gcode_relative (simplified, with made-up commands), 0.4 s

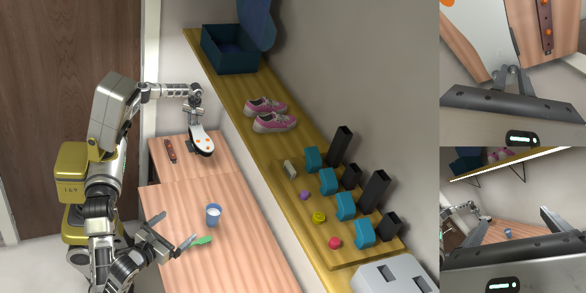R 300 -360 1300, 68 73 -7, 73 -68 2, 110. L 411 609 919, 0 0 -100, -95 32 0, 24. Base. Camera 226 -1117 2315, 15 73 -66, 99 -8 14

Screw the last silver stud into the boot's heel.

T2 G91 G1 X0.1 Y-0.1 Z0.0 A-0.1 B0.1 C48.0 S24.2
